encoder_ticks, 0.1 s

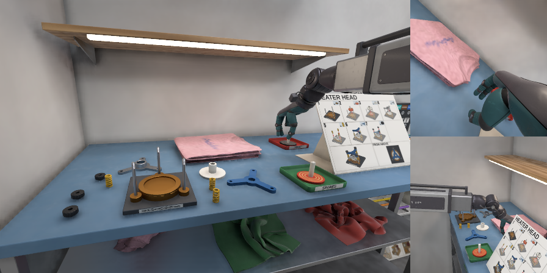R joints 6 85 77 11 -49 -18, 710 -24 108, 0 0 -100, 99 14 0, 32, tips 15 24 122, 24 70 123, 6 71 123, -8 31 78, -18 32 70. Torso joints 715. Base. Camera 57 416 291, 95 -18 -26, -18 -98 2
2111,3017,77,2168,1487,1846,32,15,24,122,24,70,123,6,71,123,-8,31,78,-18,32,70,715,0,0,2048

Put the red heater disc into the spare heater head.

2109,3015,80,2166,1487,1848,32,15,24,122,24,70,123,6,70,123,-8,31,78,-18,32,71,715,-15,-9,2048
